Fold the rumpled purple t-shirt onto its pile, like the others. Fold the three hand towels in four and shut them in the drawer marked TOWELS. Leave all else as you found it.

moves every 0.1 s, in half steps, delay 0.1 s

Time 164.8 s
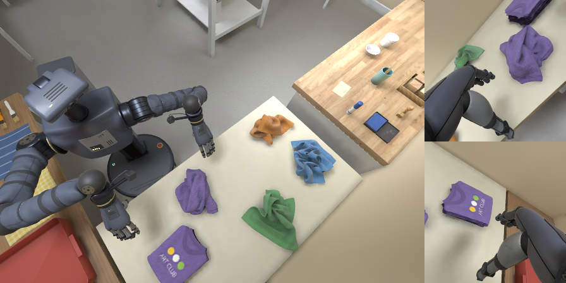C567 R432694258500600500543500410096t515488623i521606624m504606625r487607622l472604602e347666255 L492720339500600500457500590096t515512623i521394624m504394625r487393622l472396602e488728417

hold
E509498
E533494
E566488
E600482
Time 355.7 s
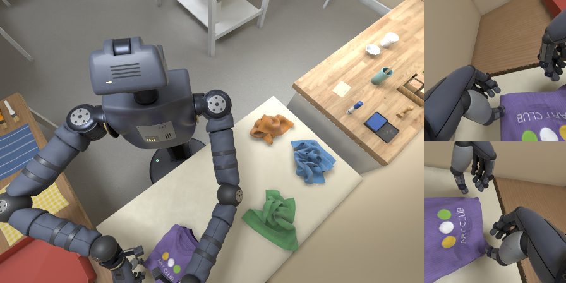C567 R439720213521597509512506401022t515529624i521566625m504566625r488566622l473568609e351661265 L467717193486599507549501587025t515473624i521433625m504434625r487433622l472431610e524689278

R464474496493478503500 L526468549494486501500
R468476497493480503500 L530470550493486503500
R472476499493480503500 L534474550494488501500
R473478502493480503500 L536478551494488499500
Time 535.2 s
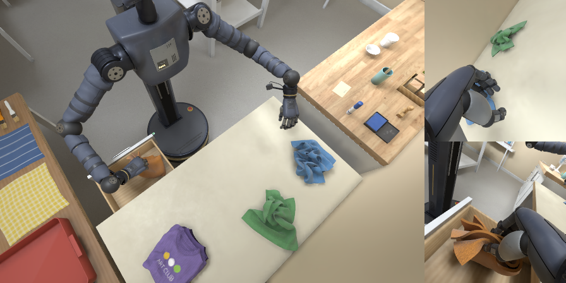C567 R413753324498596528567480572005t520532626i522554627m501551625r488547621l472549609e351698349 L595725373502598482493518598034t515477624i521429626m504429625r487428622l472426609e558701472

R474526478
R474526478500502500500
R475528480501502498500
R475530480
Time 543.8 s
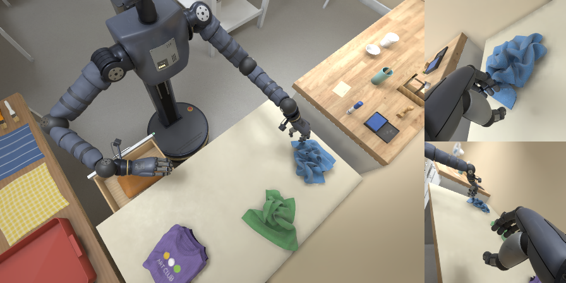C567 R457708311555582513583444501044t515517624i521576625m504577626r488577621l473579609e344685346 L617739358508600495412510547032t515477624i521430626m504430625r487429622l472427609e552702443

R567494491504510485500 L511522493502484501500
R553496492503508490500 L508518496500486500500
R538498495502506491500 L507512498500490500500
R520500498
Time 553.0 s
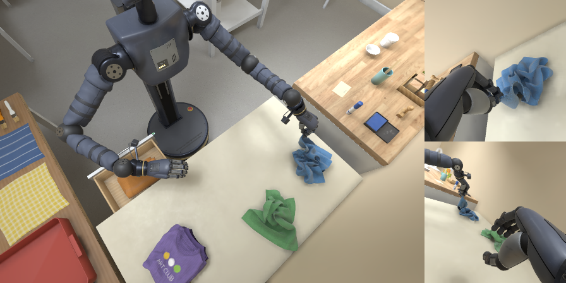C567 R472706309565575512576435493044t515517624i521576625m504577626r488577621l473579609e355694342 L618717355517598488418521553000t514451622i522446627m503455623r487453622l472451610e554699443

L489420494495512493500e516476506
L488418495494514495500e518474507
L484420497494514495500e516476506
L480420499494514495500
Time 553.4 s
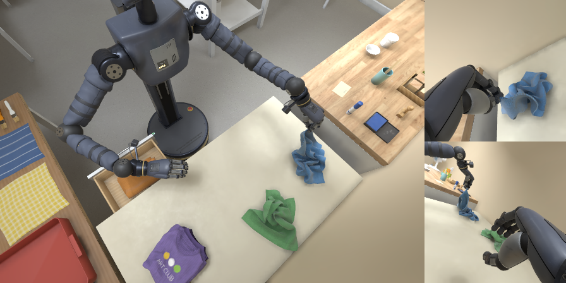C567 R472706309565575512576435493044t515517624i521576625m504577626r488577621l473579609e355694342 L615699353521596483424527560000t514451622i522447627m503455623r487453622l472451610e558694444

L479422501494516495500t506471483
L477422502494516495500
L475424505494516495500
L472422506492516494500
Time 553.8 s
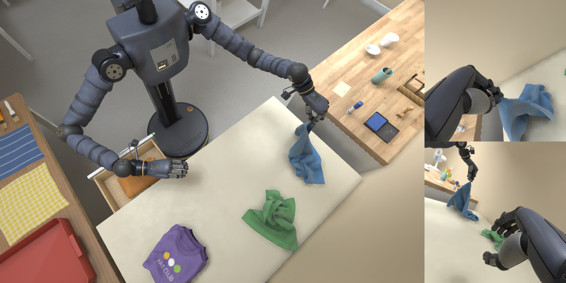C567 R472706309565575512576435493044t515517624i521576625m504577626r488577621l473579609e355694342 L611682353523594476433533566000t513451622i522447626m503455623r487453622l472451610e560689445

L469424506494514495500
L469424506495514493500
L466426506494516495500
L466426506492516494500
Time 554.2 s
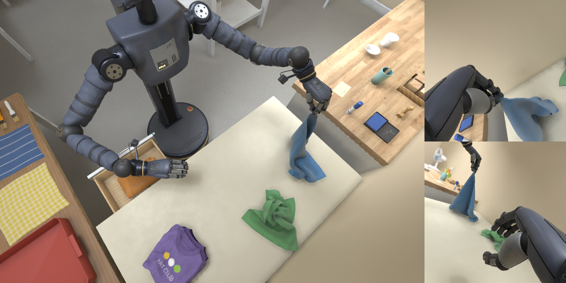C567 R472706309565575512576435493044t515517624i521576625m504577626r488577621l473579609e355694342 L604666354524592469443539572000t513450622i522447626m503455623r487453622l472451610e562685445

L466428506494516495500
L464428506493516496500
L459428505493516496500
L458430504493516496500
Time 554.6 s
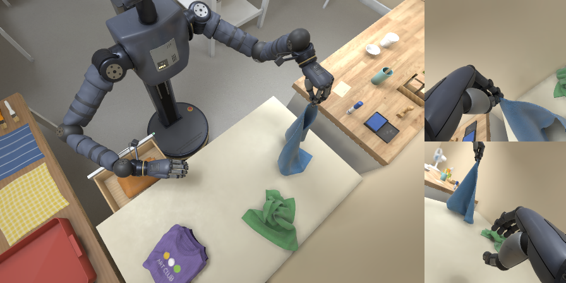C567 R472706309565575512576435493044t515517624i521576625m504577626r488577621l473579609e355694342 L596650355523589462453545576000t513450622i522448626m503455623r487453622l472451610e564679444

L456432506491516498500
L454434506490516497500
L451436506491516495500
L450436508493516496500
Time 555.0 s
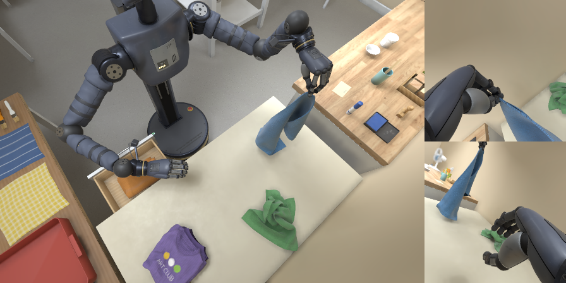C567 R472706309565575512576435493044t515517624i521576625m504577626r488577621l473579609e355694342 L587636356521586454464551578000t513450622i522448626m503455623r487453622l472451610e564674442

L448438509491516498500
L447442508491516498500
L450446508493514496500
L455452507494512498500
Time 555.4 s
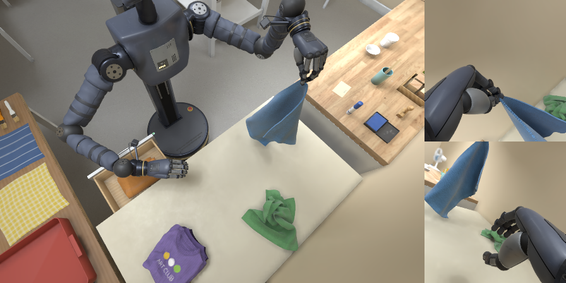C567 R472706309565575512576435493044t515517624i521576625m504577626r488577621l473579609e355694342 L575622358517583446474556578000t513450622i522448626m503454623r487453622l472451610e564668439

L465464505496510499500
L476474504496508499500
L487488503
L496496502
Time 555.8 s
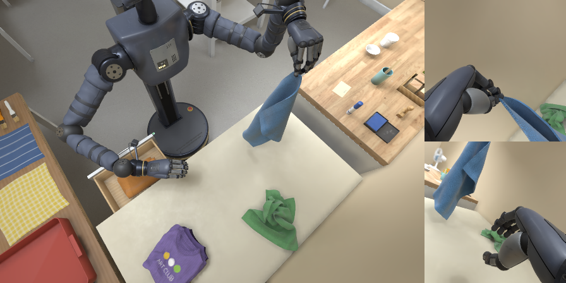C567 R472706309565575512576435493044t515517624i521576625m504577626r488577621l473579609e355694342 L568615358515581443480559578000t513450622i522449626m503454623r487453622l472451610e564664436

hold
hold
hold
hold
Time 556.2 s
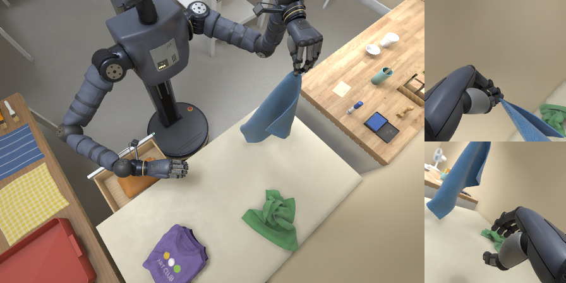C567 R472706309565575512576435493044t515517624i521576625m504577626r488577621l473579609e355694342 L568615358515581443480559578000t513450622i522449626m503454623r487453622l472451610e564664436

hold
hold
hold
hold
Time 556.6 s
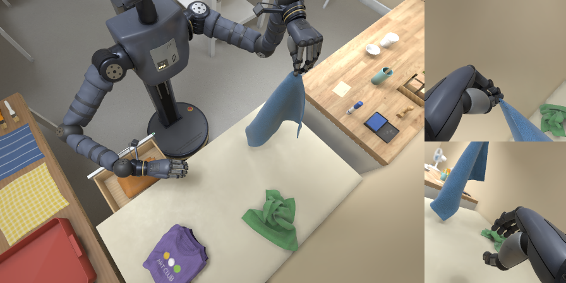C567 R472706309565575512576435493044t515517624i521576625m504577626r488577621l473579609e355694342 L568615358515581443480559578000t513450622i522449626m503454623r487453622l472451610e564664436

hold
hold
hold
hold
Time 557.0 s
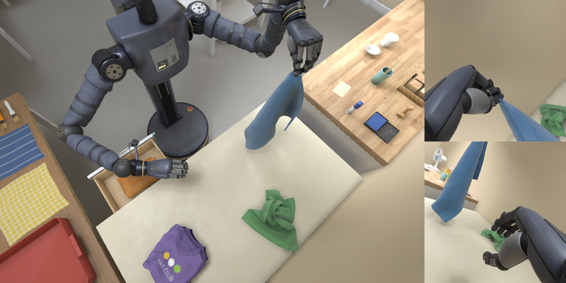C567 R472706309565575512576435493044t515517624i521576625m504577626r488577621l473579609e355694342 L568615358515581443480559578000t513450622i522449626m503454623r487453622l472451610e564664436

hold
hold
hold
hold
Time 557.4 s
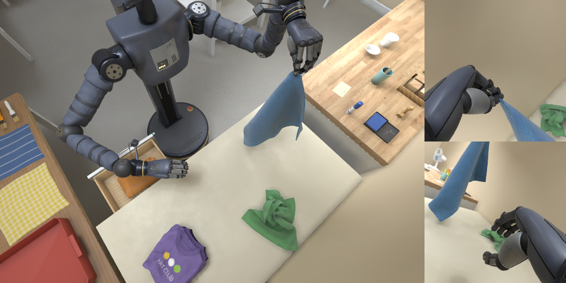C567 R472706309565575512576435493044t515517624i521576625m504577626r488577621l473579609e355694342 L568615358515581443480559578000t513450622i522449626m503454623r487453622l472451610e564664436

hold
hold
hold
hold
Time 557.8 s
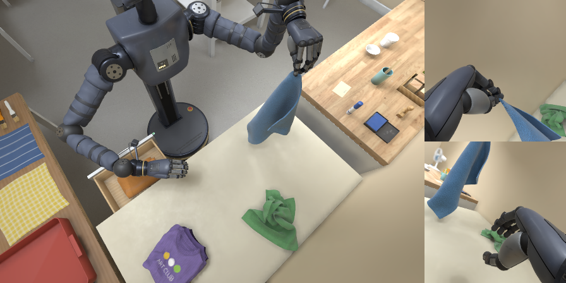C567 R472706309565575512576435493044t515517624i521576625m504577626r488577621l473579609e355694342 L568615358515581443480559578000t513450622i522449626m503454623r487453622l472451610e564664436

hold
hold
hold
hold
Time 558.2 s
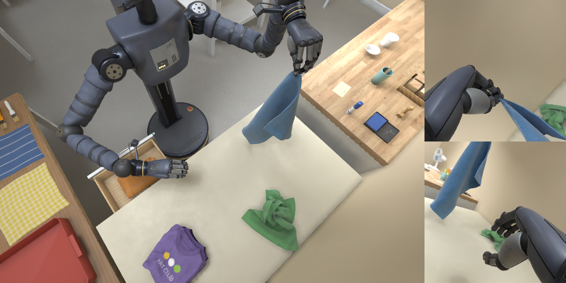C567 R472706309565575512576435493044t515517624i521576625m504577626r488577621l473579609e355694342 L568615358515581443480559578000t513450622i522449626m503454623r487453622l472451610e564664436

hold
hold
hold
hold
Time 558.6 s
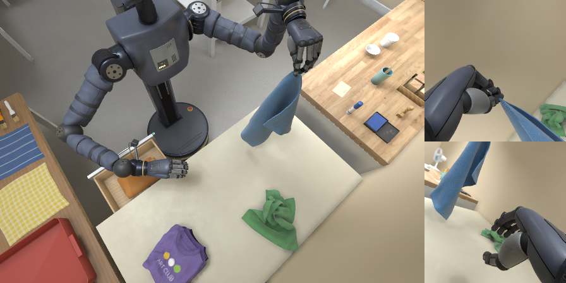C567 R472706309565575512576435493044t515517624i521576625m504577626r488577621l473579609e355694342 L568615358515581443480559578000t513450622i522449626m503454623r487453622l472451610e564664436

hold
hold
hold
hold
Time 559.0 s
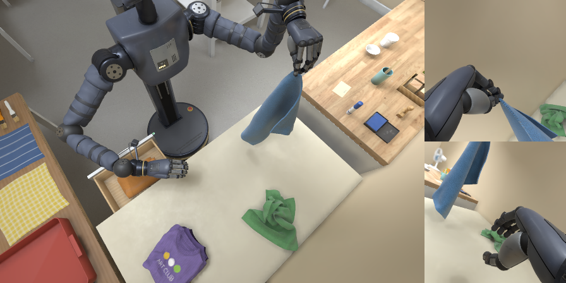C567 R472706309565575512576435493044t515517624i521576625m504577626r488577621l473579609e355694342 L568615358515581443480559578000t513450622i522449626m503454623r487453622l472451610e564664436

hold
hold
hold
hold
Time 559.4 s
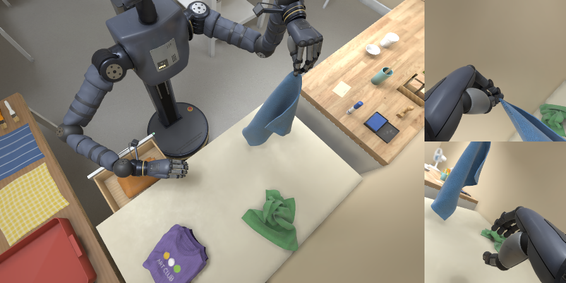C567 R472706309565575512576435493044t515517624i521576625m504577626r488577621l473579609e355694342 L568615358515581443480559578000t513450622i522449626m503454623r487453622l472451610e564664436

hold
hold
hold
hold
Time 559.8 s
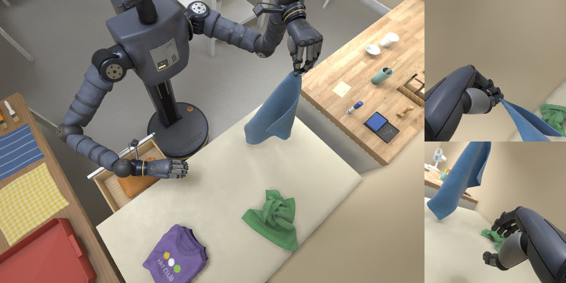C567 R472706309565575512576435493044t515517624i521576625m504577626r488577621l473579609e355694342 L568615358515581443480559578000t513450622i522449626m503454623r487453622l472451610e564664436

hold
hold
hold
hold
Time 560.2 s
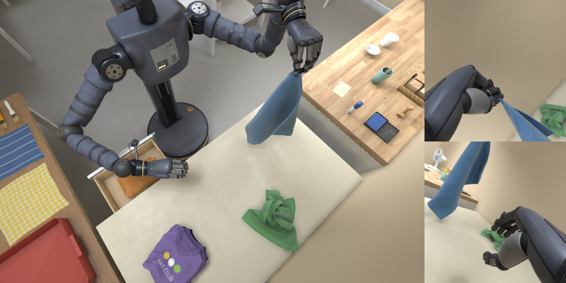C567 R472706309565575512576435493044t515517624i521576625m504577626r488577621l473579609e355694342 L568615358515581443480559578000t513450622i522449626m503454623r487453622l472451610e564664436

hold
hold
hold
hold
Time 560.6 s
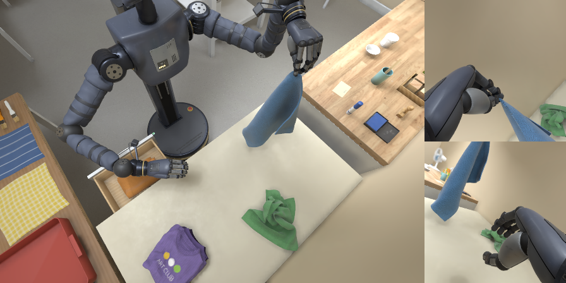C567 R472706309565575512576435493044t515517624i521576625m504577626r488577621l473579609e355694342 L568615358515581443480559578000t513450622i522449626m503454623r487453622l472451610e564664436

hold
hold
hold
hold
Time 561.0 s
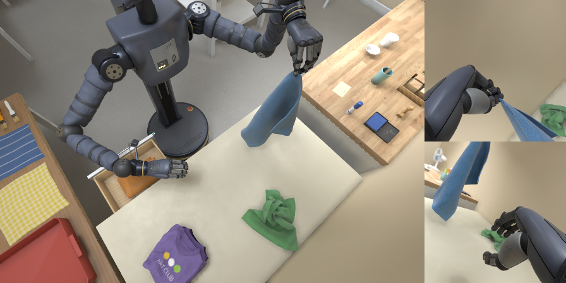C567 R472706309565575512576435493044t515517624i521576625m504577626r488577621l473579609e355694342 L568615358515581443480559578000t513450622i522449626m503454623r487453622l472451610e564664436

hold
hold
hold
hold
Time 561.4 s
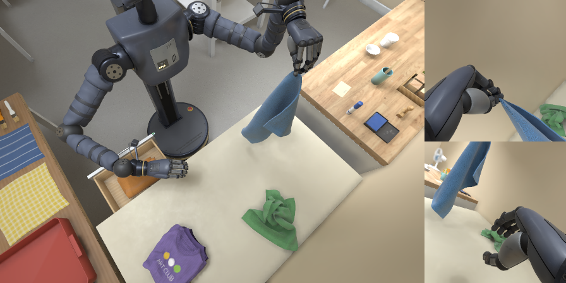C567 R472706309565575512576435493044t515517624i521576625m504577626r488577621l473579609e355694342 L568615358515581443480559578000t513450622i522449626m503454623r487453622l472451610e564664436

hold
hold
hold
hold
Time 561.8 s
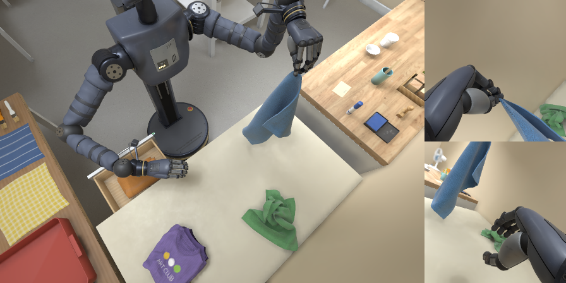C567 R472706309565575512576435493044t515517624i521576625m504577626r488577621l473579609e355694342 L568615358515581443480559578000t513450622i522449626m503454623r487453622l472451610e564664436

hold
hold
hold
hold
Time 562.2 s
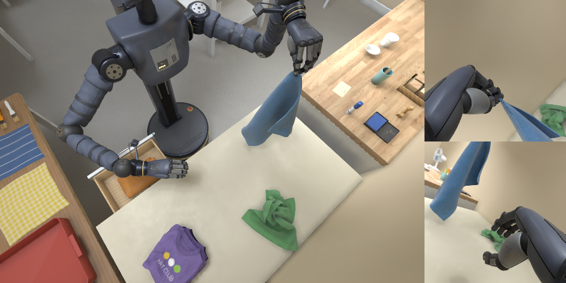C567 R472706309565575512576435493044t515517624i521576625m504577626r488577621l473579609e355694342 L568615358515581443480559578000t513450622i522449626m503454623r487453622l472451610e564664436

hold
hold
hold
hold
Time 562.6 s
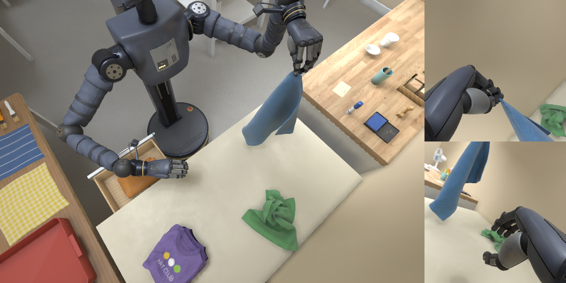C567 R472706309565575512576435493044t515517624i521576625m504577626r488577621l473579609e355694342 L568615358515581443480559578000t513450622i522449626m503454623r487453622l472451610e564664436

hold
hold
hold
hold
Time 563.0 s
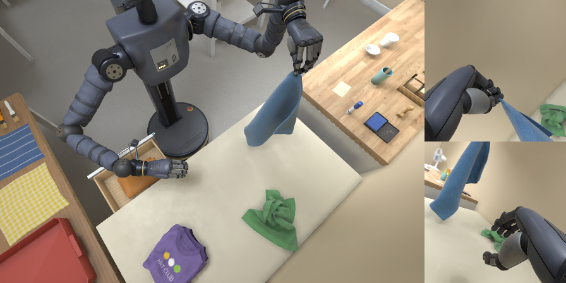C567 R472706309565575512576435493044t515517624i521576625m504577626r488577621l473579609e355694342 L568615358515581443480559578000t513450622i522449626m503454623r487453622l472451610e564664436

hold
hold
hold
hold
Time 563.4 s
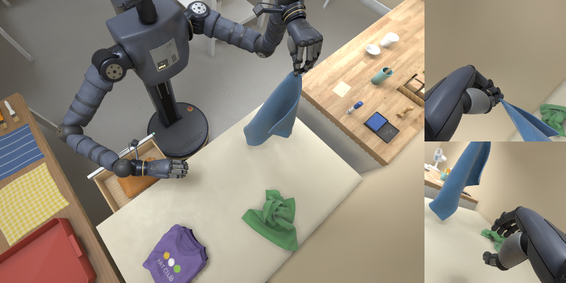C567 R472706309565575512576435493044t515517624i521576625m504577626r488577621l473579609e355694342 L568615358515581443480559578000t513450622i522449626m503454623r487453622l472451610e564664436

hold
hold
hold
hold
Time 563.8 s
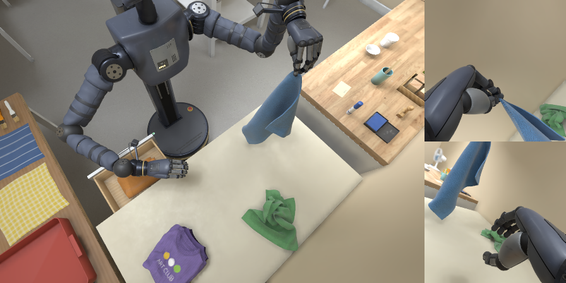C567 R472706309565575512576435493044t515517624i521576625m504577626r488577621l473579609e355694342 L568615358515581443480559578000t513450622i522449626m503454623r487453622l472451610e564664436

hold
hold
hold
hold
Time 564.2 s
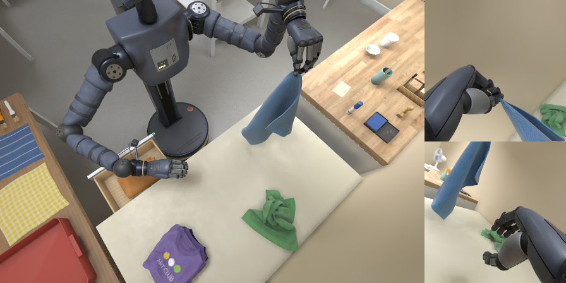C567 R472706309565575512576435493044t515517624i521576625m504577626r488577621l473579609e355694342 L568615358515581443480559578000t513450622i522449626m503454623r487453622l472451610e564664436

hold
hold
hold
hold
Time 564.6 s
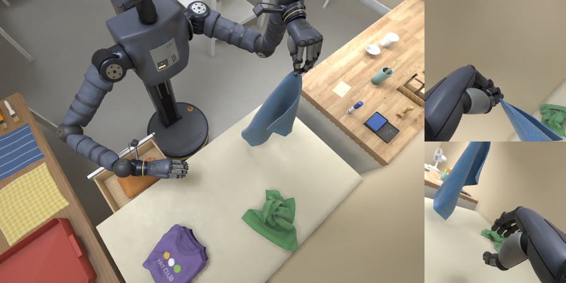C567 R472706309565575512576435493044t515517624i521576625m504577626r488577621l473579609e355694342 L568615358515581443480559578000t513450622i522449626m503454623r487453622l472451610e564664436

hold
hold
hold
hold
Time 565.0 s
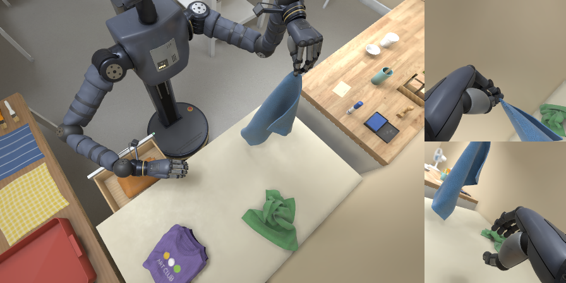C567 R472706309565575512576435493044t515517624i521576625m504577626r488577621l473579609e355694342 L568615358515581443480559578000t513450622i522449626m503454623r487453622l472451610e564664436

hold
hold
hold
hold
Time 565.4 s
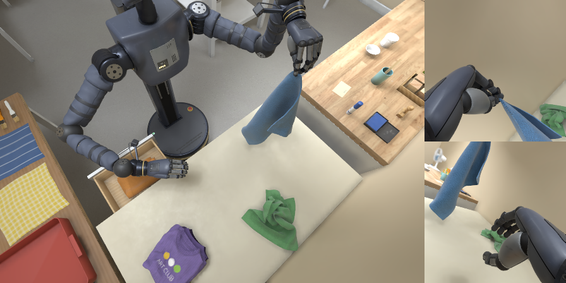C567 R472706309565575512576435493044t515517624i521576625m504577626r488577621l473579609e355694342 L568615358515581443480559578000t513450622i522449626m503454623r487453622l472451610e564664436

hold
hold
hold
hold
